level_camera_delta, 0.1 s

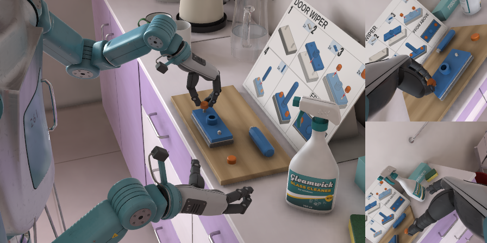R 62 754 927, 34 21 92, 86 33 -39, 96, tips 15 -12 123, 21 106 124, 4 106 125. L 42 837 1348, 1 100 1, -100 1 -4, 11, tips 15 -31 124, 21 -62 126, 4 -53 125. Base. Camera 1710, -1 55 83, 100 2 0

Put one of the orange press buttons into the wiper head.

L501502500500500500489t503488497i499510497m500501500
